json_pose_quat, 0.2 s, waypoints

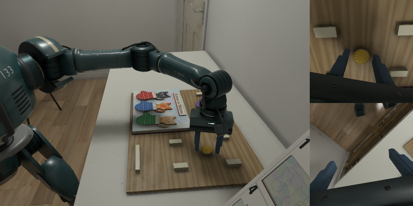R 312 -163 1133, 0 0 -100, 0 100 0, 110. L 583 304 834, 0 0 -100, -94 -34 0, 48. Base. Camera 708 -182 1290, -45 72 -53, 86 51 -3
{"right": {"position": [0.312, -0.163, 1.133], "rotation": [0.000, 0.000, -1.000, 0.000], "gripper": 0.110}, "left": {"position": [0.583, 0.304, 0.834], "rotation": [0.000, -0.819, 0.574, -0.001], "gripper": 0.048}, "base": [0.000, 0.000, 0.000]}

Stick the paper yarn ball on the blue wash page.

{"left": {"rotation": [0.000, -0.817, 0.577, -0.001], "gripper": 0.027}}
